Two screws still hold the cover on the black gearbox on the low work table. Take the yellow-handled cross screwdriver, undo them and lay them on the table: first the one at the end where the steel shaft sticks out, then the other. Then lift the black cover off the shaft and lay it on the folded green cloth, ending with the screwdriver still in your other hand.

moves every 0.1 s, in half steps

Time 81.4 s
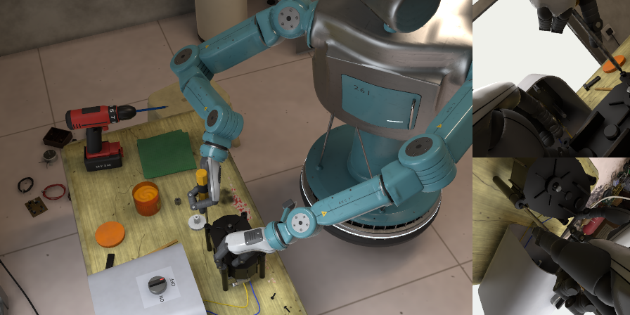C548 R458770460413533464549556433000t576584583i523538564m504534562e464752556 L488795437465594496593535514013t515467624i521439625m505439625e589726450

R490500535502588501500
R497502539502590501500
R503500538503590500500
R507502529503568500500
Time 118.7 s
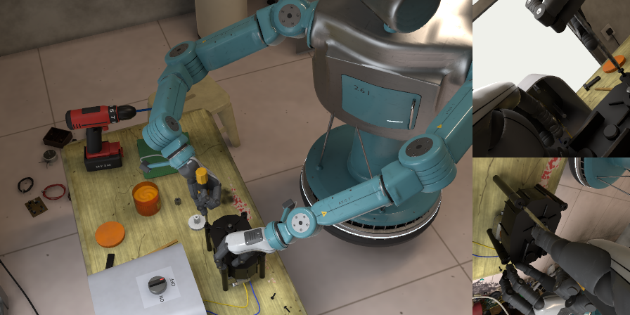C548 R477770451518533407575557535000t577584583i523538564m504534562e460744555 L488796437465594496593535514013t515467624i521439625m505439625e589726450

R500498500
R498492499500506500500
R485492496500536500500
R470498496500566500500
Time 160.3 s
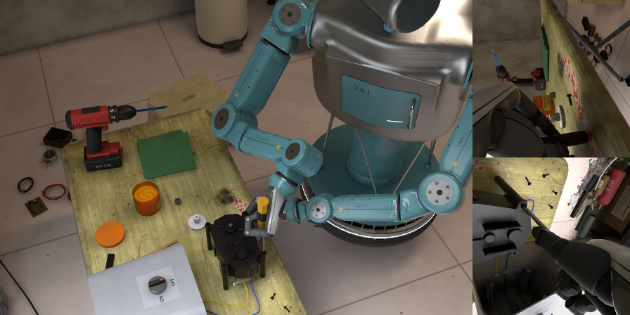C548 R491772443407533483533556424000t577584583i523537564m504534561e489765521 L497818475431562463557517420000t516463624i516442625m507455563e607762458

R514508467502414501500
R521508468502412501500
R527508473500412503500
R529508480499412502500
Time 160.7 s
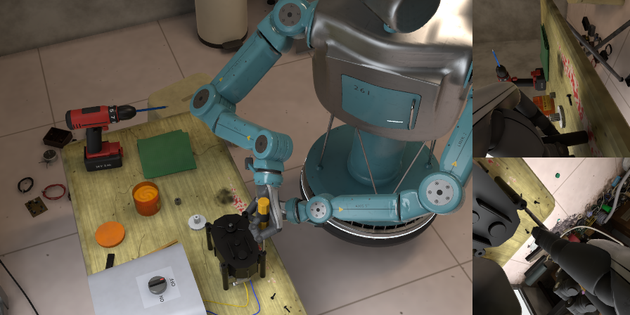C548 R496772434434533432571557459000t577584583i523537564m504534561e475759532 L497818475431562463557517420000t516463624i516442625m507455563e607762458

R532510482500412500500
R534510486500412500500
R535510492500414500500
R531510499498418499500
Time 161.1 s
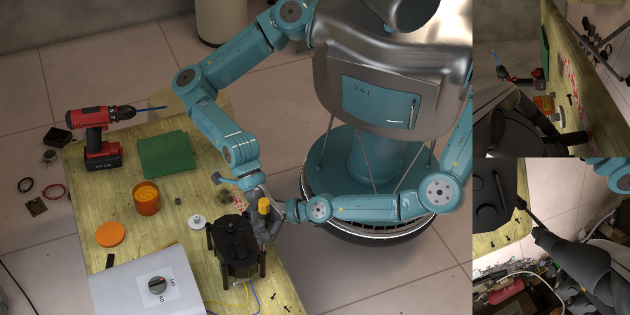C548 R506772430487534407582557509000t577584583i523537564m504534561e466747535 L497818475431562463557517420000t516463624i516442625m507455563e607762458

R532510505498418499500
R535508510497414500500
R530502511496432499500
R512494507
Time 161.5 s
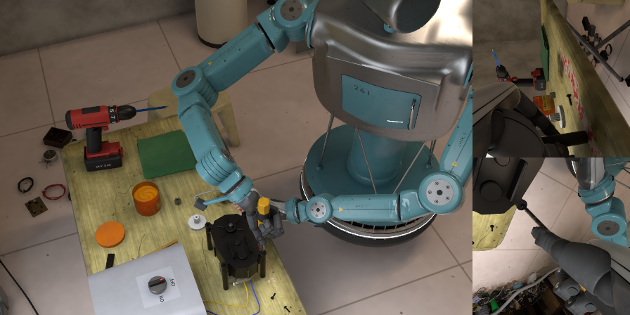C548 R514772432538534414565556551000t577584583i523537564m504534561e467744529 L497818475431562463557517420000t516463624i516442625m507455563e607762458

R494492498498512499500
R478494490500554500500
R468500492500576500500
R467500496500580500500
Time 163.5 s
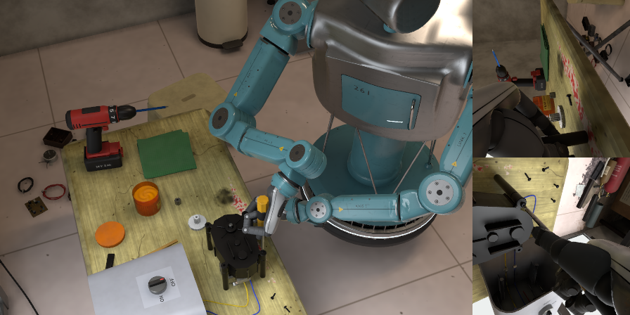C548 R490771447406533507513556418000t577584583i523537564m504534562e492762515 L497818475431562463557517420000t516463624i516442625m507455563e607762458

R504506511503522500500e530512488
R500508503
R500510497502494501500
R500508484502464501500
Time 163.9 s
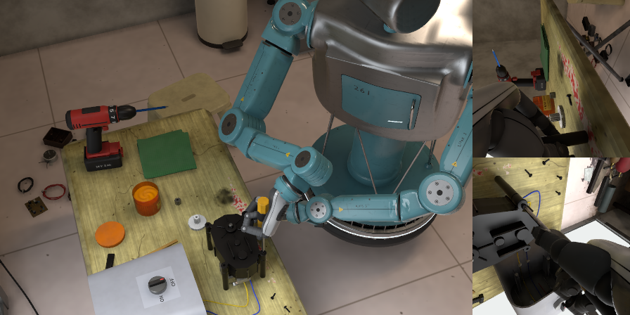C548 R491772448407533515507556418000t577584582i523537564m504534561e495764514 L497818475431562463557517420000t516463624i516442625m507455563e607762458

R501508473502434501500
R505508465502418501500
R510508465502414501500
R518508468500412503500
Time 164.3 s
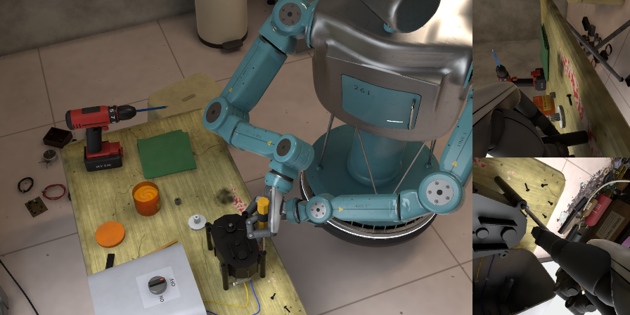C548 R492772439412533466548557433000t577584583i523537564m504534561e484763524 L497818475431562463557517420000t516463624i516442625m507455563e607762458

R523508472499412502500
R527508476499412502500
R529508480499412502500
R532510482500412500500
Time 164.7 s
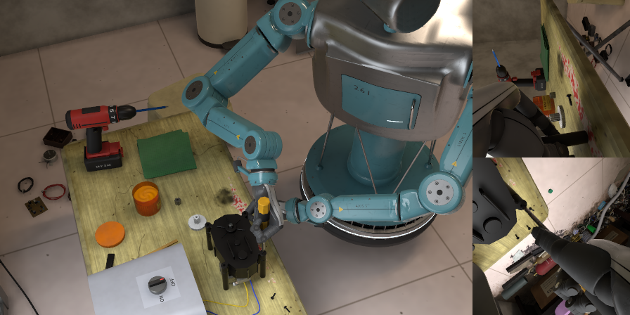C548 R499772432449533420578557474000t577584583i523537564m504534561e471754534 L497818475431562463557517420000t516463624i516442625m507455563e607762458

R534510489500412500500
R537510496499414502500
R534508502497418500500 Lt505472487i507531483
R533510506498416499500
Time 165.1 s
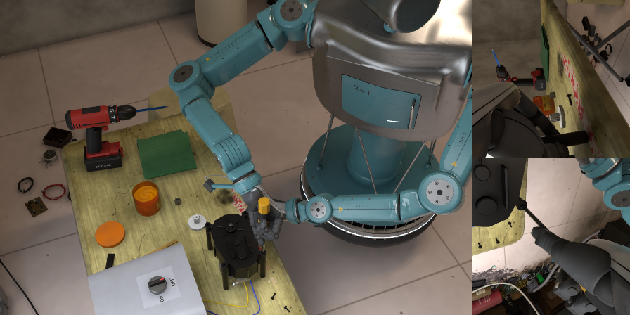C548 R509772430504534406579557524000t577584583i523537564m504534561e465744534 L497818475431562463557517420000t516463624i516442625m507455563e607762458

R532506511497418497500
R524500509497444497500
R510494503
R491494495499524502500
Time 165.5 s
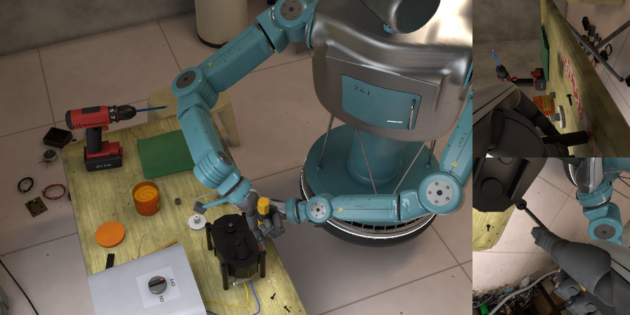C548 R515771432540534415564556553000t577584583i523537564m504534562e467744528 L497818475431562463557517420000t516463624i516443625m507455563e607762458

R473494491499564502500
R465498492500580500500
R467500499498578499500
R468500505498578499500
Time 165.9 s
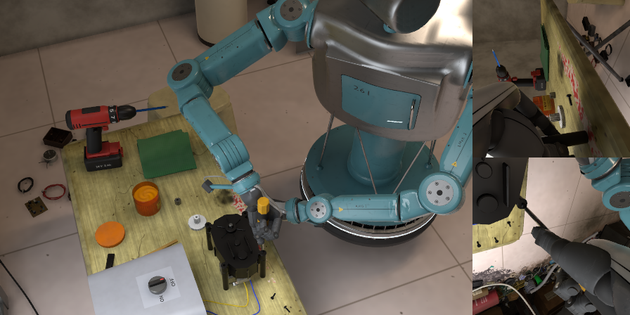C548 R507771430493534406581557515000t577584583i523537564m504534562e464743535 L497818475431562463557517420000t516463624i516443625m507455563e607762458

R465498508500582500500
R466498511500586500500e535554485
R465498518498588499500
R467498525498590499500
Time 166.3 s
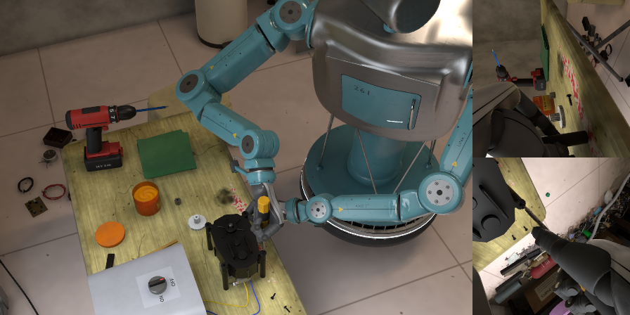C548 R497771433442533426575556466000t577584583i523537564m504534562e470752533 L497818475431562463557517420000t516463624i516443625m507455563e607762458

R472500529500590500500
R478500531502588501500
R484500536502588501500
R491500537502584501500
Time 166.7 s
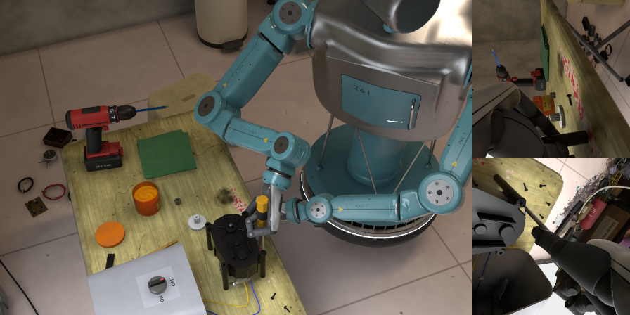C548 R491770441409533475540556427000t577584583i523537564m504534562e482759521 L497818475431562463557517420000t516463624i516443625m507455563e607762458

R496502533503576500500
R500500526503562500500e574524459
R505502517502536501500e559526481
R504508508e529516495
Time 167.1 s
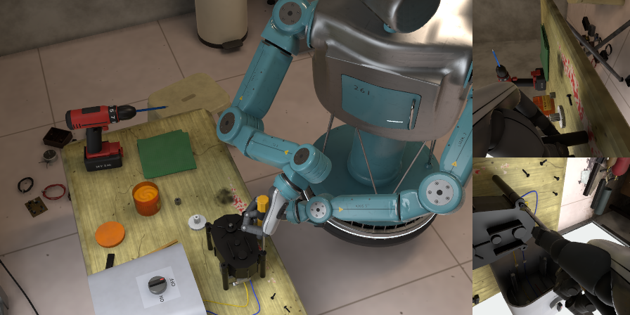C548 R491771448407533515507556417000t577584583i523537564m504534562e495763514 L497818475431562463557517420000t516463624i516443625m507455563e607761458

R500508503503504503500e512510502
R498510496504490501500e502510510
R499508482503458500500
R503508471502430501500
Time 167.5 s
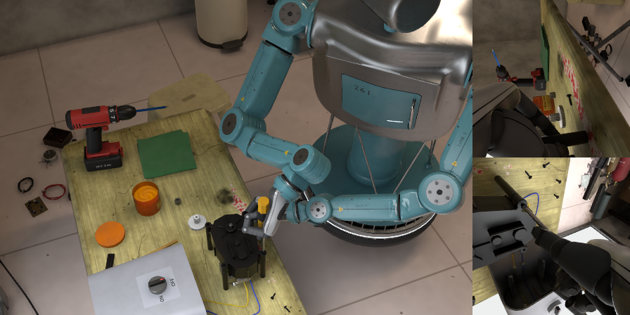C548 R490771446406533504516557419000t577584582i523537564m504534561e495765516 L497818475431562463557517420000t516463624i516443625m507455563e607761458

R506508467502416501500
R512508466502412501500
R516508467502412501500
R522510469502412501500
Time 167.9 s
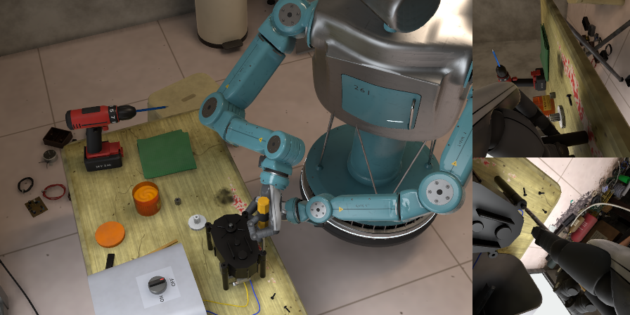C548 R493771437420533449560557443000t577584583i523537564m504534561e481763528 L497818475431562463557517420000t516463624i516443625m507455563e607761458

R527508476499412502500
R532508482499412502500
R533510485500412500500
R533510491500414500500
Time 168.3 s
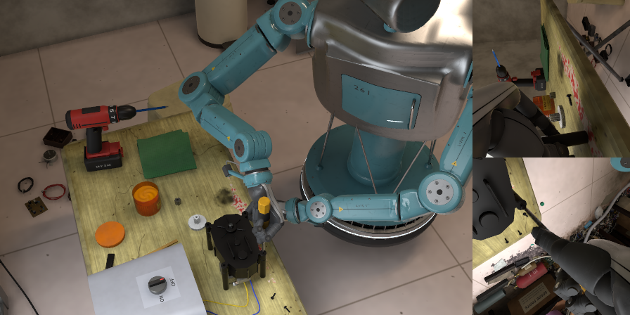C548 R502771431466533412582557490000t577584583i523537564m504534561e469752536 L497818475431562463557517420000t516463624i516443625m507455563e607761458

R535510495500414500500
R536508503497414500500
R535508508498412499500
R531504512497422497500
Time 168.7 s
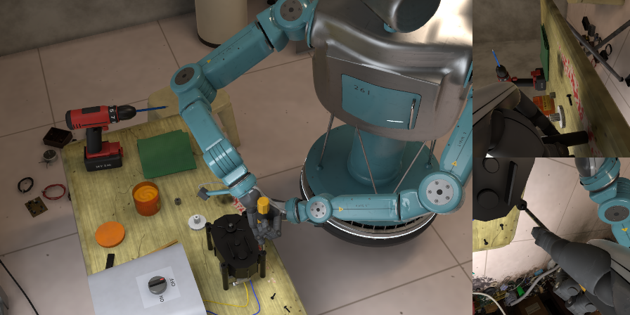C548 R512772431523534409573556539000t577584583i523537564m504534561e466745531 L497818475431562463557517420000t516463624i516443625m507455563e607762459

R519498508497454497500
R503492503497494500500
R485494493499538502500
R469498491500568500500
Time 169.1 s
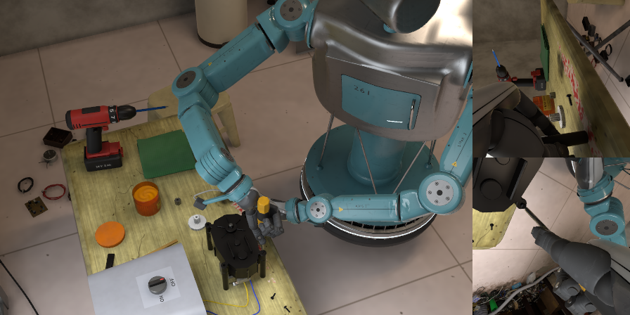C548 R513771431529534410569557544000t577584583i523537564m504534562e467745530 L497818475431562463557517420000t516463624i516443625m507455563e607762458

R467500494500580500500
R467498499500582500500e496512525
R467498506498582499500e511530512
R464498510498584499500e525544497
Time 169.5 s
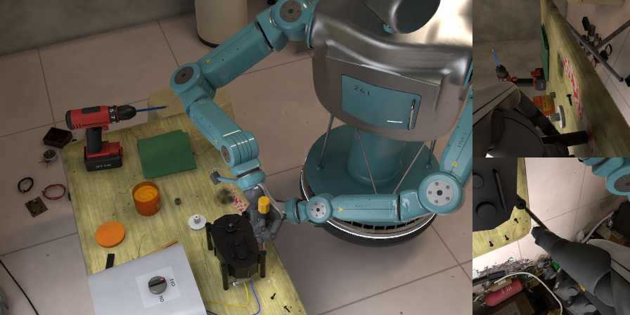C548 R503771430475534409582557498000t577584583i523537564m504534562e466747536 L497818475431562463557517420000t516463624i516443625m507455563e607762458

R463498514500588500500
R465498518500588500500
R470500525500588500500
R475500531500588500500
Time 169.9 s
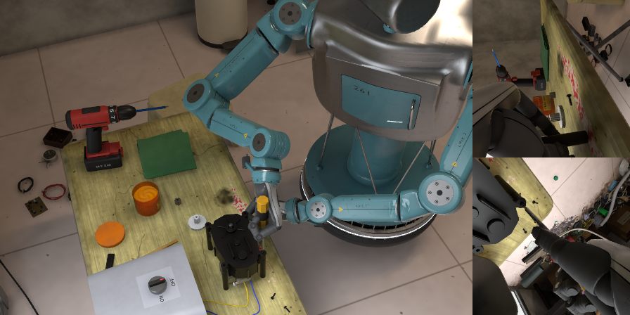C548 R494770435427533441566556450000t577584583i523537564m504534562e475757530 L497818475431562463557517420000t516463624i516443625m507455563e607762458

R481500536500590500500
R487500536502590501500
R493500538502588501500
R500500536502578501500e580516446
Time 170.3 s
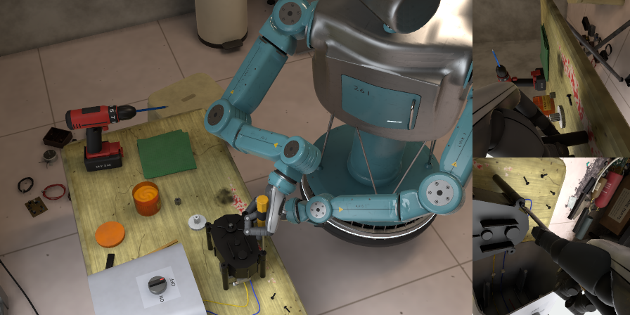C548 R490770445406533495523556420000t577584582i523537564m504534562e488762517 L497818475431562463557517420000t516463624i516443625m507455563e607762458

R502504522503548500500e559518471
R504506511503520500500
R500508503503504503500
R500510497503492503500
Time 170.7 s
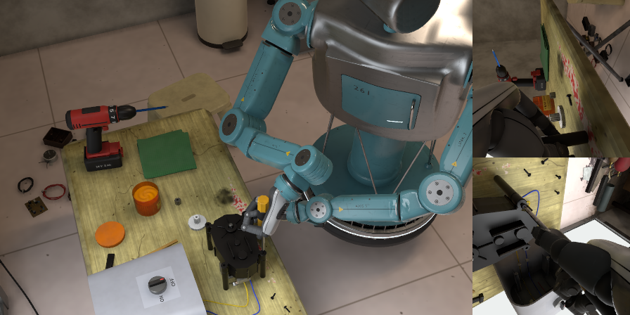C548 R491771449407533516505556417000t577585582i523537564m504534562e496764514 L497818475431562463557517420000t516463624i516443625m507455563e607762458

R500508484502462501500
R500508472503432500500
R503508464503416500500
R509508469502422501500
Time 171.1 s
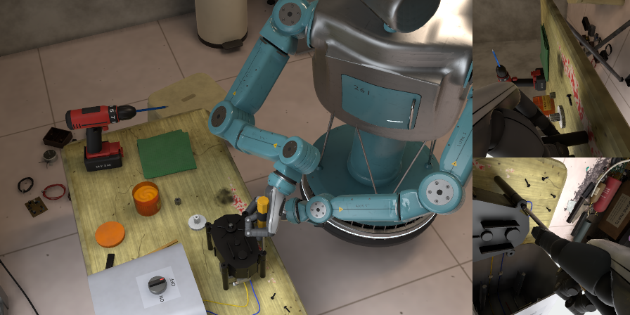C548 R491771442408533478538556427000t577584583i523537564m504534561e487764522 L497818475431562463557517420000t516463624i516443625m507455563e607762458

R508506483500452503500
hold
hold
R502506501500498503500
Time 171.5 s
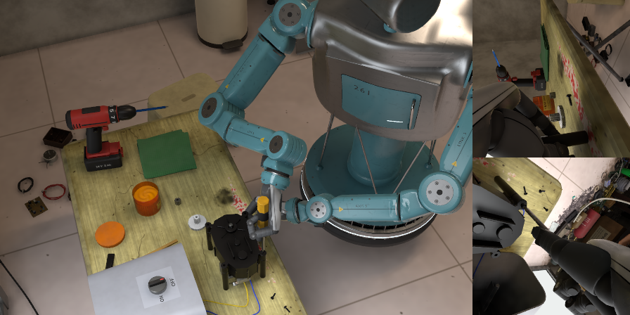C548 R492771439415533459552556436000t577584583i523537564m504534561e482763526 L497818475431562463557517420000t516463624i516443625m507455563e607762458

R503506497500490503500
R510508485502460501500
R517508475502430501500
R527508476500416503500
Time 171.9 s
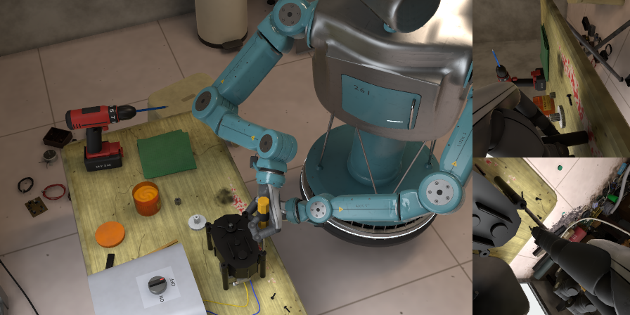C548 R495771435429533438567557452000t577584583i523537564m504534561e477760531 L497818475431562463557517420000t516463624i516443625m507455563e607762458

R531508481499414502500
R533510485500412500500
R534510489500412500500
R535510495500416500500
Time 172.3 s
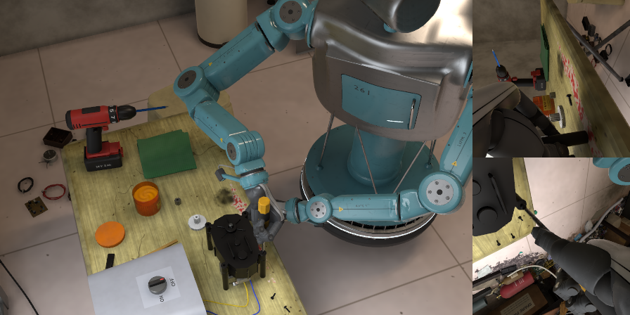C548 R504771430478534408582557502000t577584583i523537564m504534561e466748535 L497818475431562463557517420000t516463624i516443625m507455563e607762458

R533510501498418499500
R533508506498416499500
R532506511497418497500
R522498508497446497500
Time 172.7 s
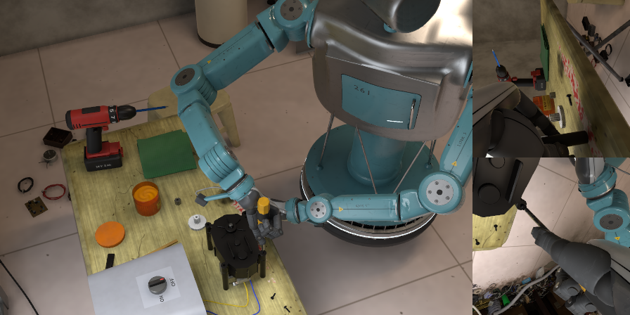C548 R513771431533534412568556547000t577584583i523537564m504534561e467744529 L497818475431562463557517420000t516463624i516443625m507455563e607762458

R507492503497484500500
R488492496497530500500
R473496491499566502500
R467500494500580500500
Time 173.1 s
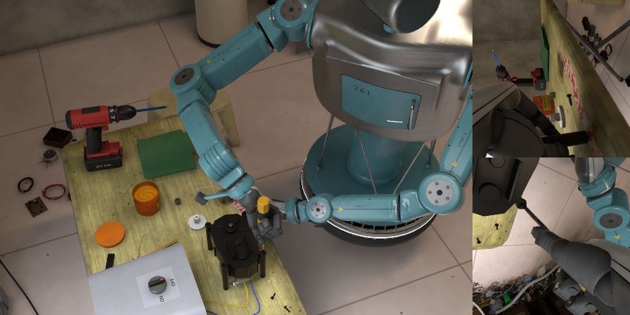C548 R511771430519534408574557536000t577584583i523537564m504534562e465744532 L497818475431562463557517420000t516463624i516443625m507455563e607762458

R466498498498580499500
R465498505498582499500e509526515
R465500508500584500500e524546499
R466498511500586500500
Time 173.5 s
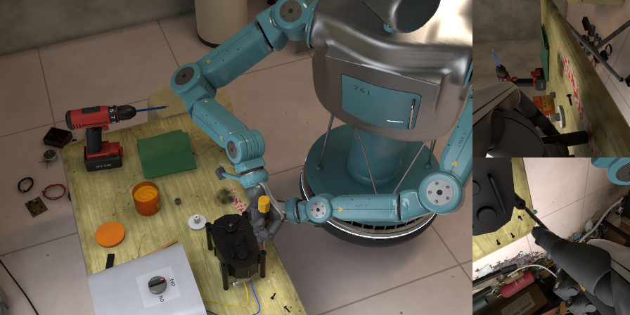C548 R502771431464533413581557488000t577584583i523537564m504534562e466748535 L497818475431562463557517420000t516463624i516443625m507455563e607762458

R464498520498588499500
R466498526498590499500
R473500530500590500500
R481500531502588501500
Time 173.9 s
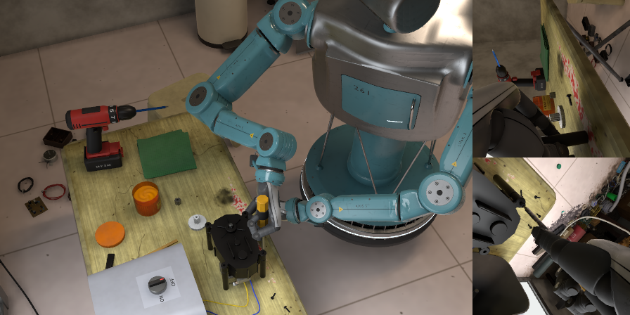C548 R493770437420533450559556442000t577584582i523537564m504534562e476757527 L497818475431562463557517420000t516463624i516443625m507455563e607762458

R487500536502588501500
R493500538502584501500
R498500532503576500500e571514444
R500502526503558500500e573526464
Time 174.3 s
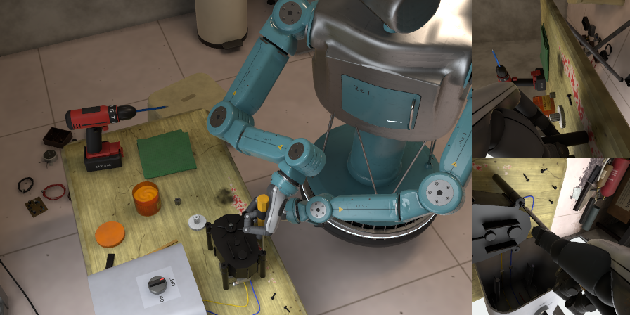C548 R490770446406533503517555418000t577584582i523537564m504534562e490761515 L497818475431562463557517420000t516463624i516443625m507455563e607762458

R503506515503530500500e548522485
R501510508e520510498
R500510503503502503500
R501508493503482503500e496510515
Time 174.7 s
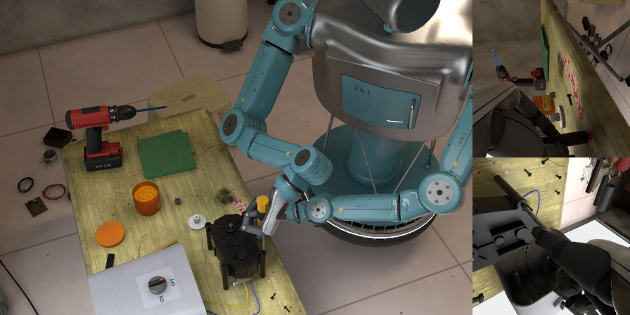C548 R490771449407533516505556417000t577585582i523537564m504534562e497764514 L497818475431562463557517420000t516463624i516443625m507455563e607761458

R500508477503448500500
R501508467503424500500
R508508465502414501500
R515508466500412503500
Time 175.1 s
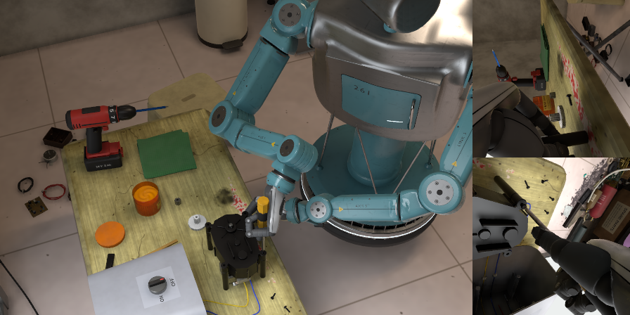C548 R491771441410533472542556429000t577584583i523537564m504534561e487765523 L497818475431562463557517420000t516463624i516443625m507455563e607762458

R519508469500412503500
R524508470502412501500
R529510474502412501500
R532508482499412502500
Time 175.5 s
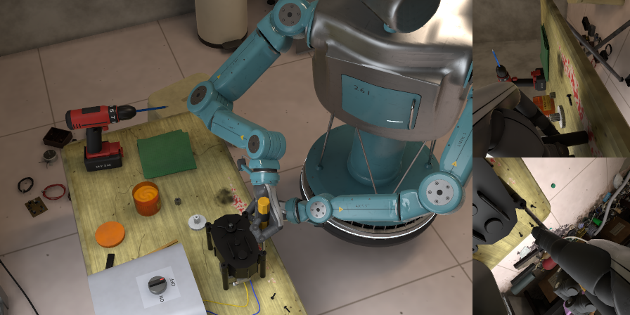C548 R498771432444533424576557469000t577584583i523537564m504534561e474758533 L497818475431562463557517420000t516463624i516443625m507455563e607762458

R533510488500414500500
R535510492500414500500 Lt504472487
R534510499498414499500e482466493
R533508504498414499500e501486480
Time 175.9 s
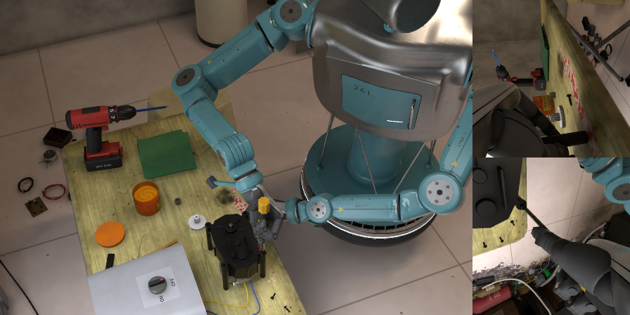C548 R507771430498534406580557519000t577584583i523537564m504534561e466747535 L497818475431562463557517420000t516463624i516443625m507455563e607762458

R537508509498412499500
R530502511496430499500
R515494507497464497500
R497492497498506499500
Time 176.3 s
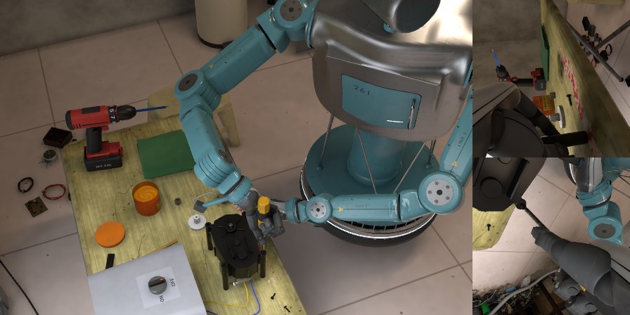C548 R515771432540534415564556552000t577584583i523537564m504534561e469746528 L497818475431562463557517420000t516463624i516443625m507455563e607762458

R479494491499550502500
R467498494499576502500
R464500497500584500500
R466498504498584499500
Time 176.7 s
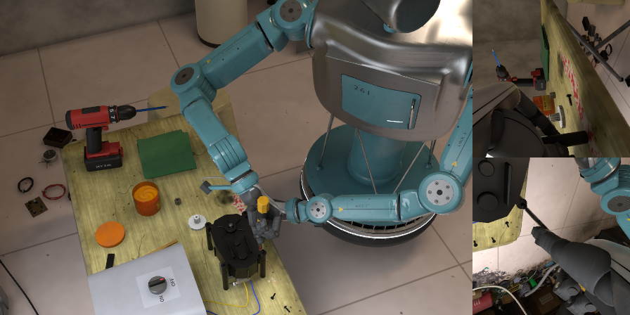C548 R507771430497534406580557518000t577584582i523537564m504534562e466746535 L497818475431562463557517420000t516463624i516443625m507455563e607762458

R467498506498584499500
R464498512498586499500
R465498515500588500500
R468498521500588500500
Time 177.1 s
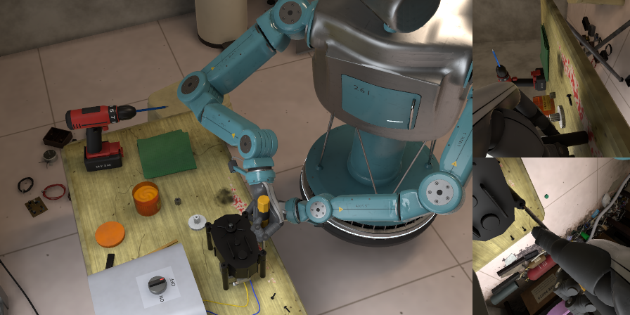C548 R498770433444533424576557468000t577584582i523538564m504534562e471754533 L497818475431562463557517420000t516463624i516443625m507455563e607762458

R471500526500588500500
R476500532500588500500
R484500536502588501500
R488502537503588500500
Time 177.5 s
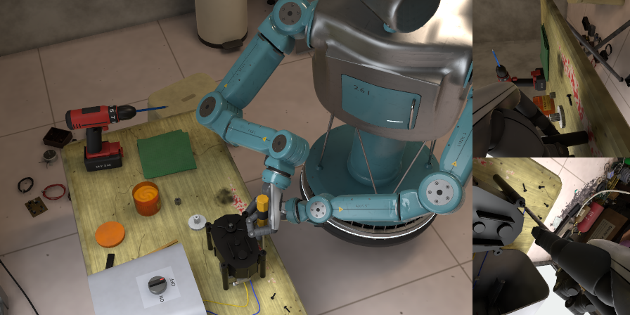C548 R491770441410533472543556429000t577584582i523538564m504534562e483761522 L497818475431562463557517420000t516463624i516443625m507455563e607762458

R495500537502588501500e577514436
R501500531502570501500e573520454
R505504517503536500500e546516478
R501510506
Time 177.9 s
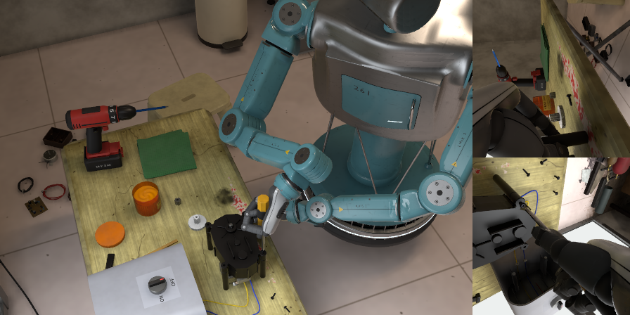C548 R490770448407533515506556417000t577584582i523538564m504534562e496764513 L497818475431562463557517420000t516463624i516443625m507455563e607762458

R500510503502502501500
R499508494502482501500
R499508479502448501500
R502508468502424501500
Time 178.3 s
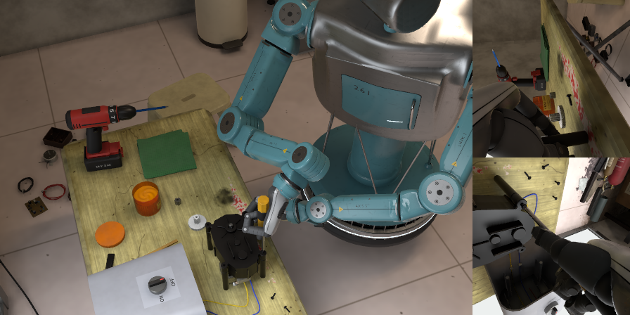C548 R490771446406533500519556419000t577584582i523537564m504534562e493765517 L497818475431562463557517420000t516463624i516443625m507455563e607762458

R509508463503414503500
R514508463503412503500
R519508467502412501500
R524508473499412502500
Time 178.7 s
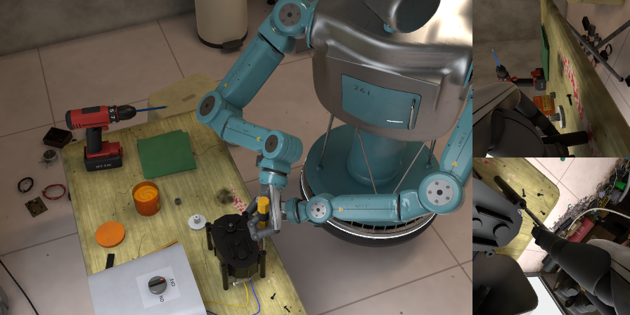C548 R494771436423533446562557446000t577584583i523537564m504534561e480762529 L497818475431562463557517420000t516463624i516443625m507455563e607762458

R529508477499412502500
R532508482499412502500
R534510486500412500500
R535510492500414500500
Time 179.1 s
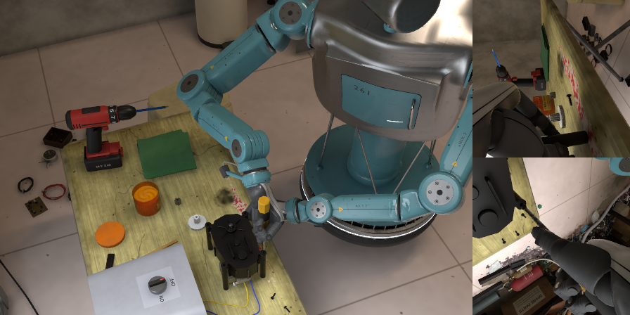C548 R503771430470533411582557494000t577584583i523537564m504534561e468751536 L497818475431562463557517420000t516463624i516443625m507455563e607762458

R535510498500414500500
R533508504498414499500
R537508509498412499500
R530506511496430499500
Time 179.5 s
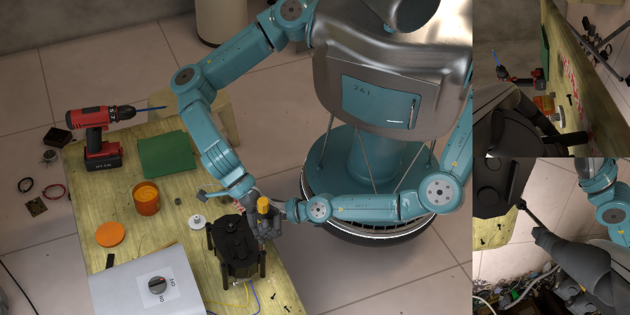C548 R512771431527534410571556543000t577584583i523537564m504534561e467745530 L497818475431562463557517420000t516463624i516443625m507455563e607762458

R517506508496464499500
hold
hold
hold
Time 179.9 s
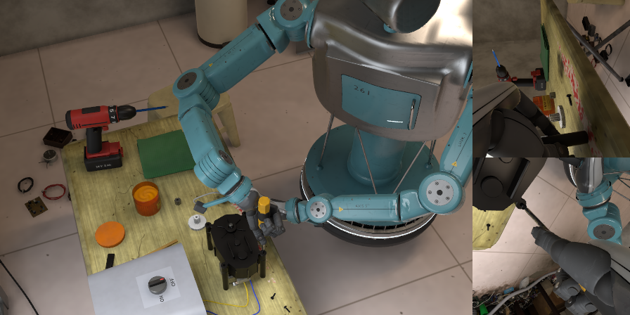C548 R515771432541534415563557553000t577584583i523537564m504534561e468745528 L497818475431562463557517420000t516463624i516443625m507455563e607762458

R500500500498498499500
R498494499498504499500
R485492493498534499500
R472496490500566500500
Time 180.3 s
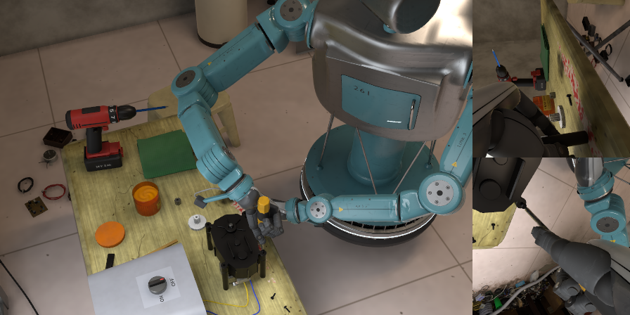C548 R512770431526534410571557542000t577584582i523538564m504534562e467745529 L497818475431562463557517420000t516463624i516443625m507455563e607762458

R467500494500580500500
R464498500498582499500
R465498505498582499500e507526516
R464498510498584499500e526544500
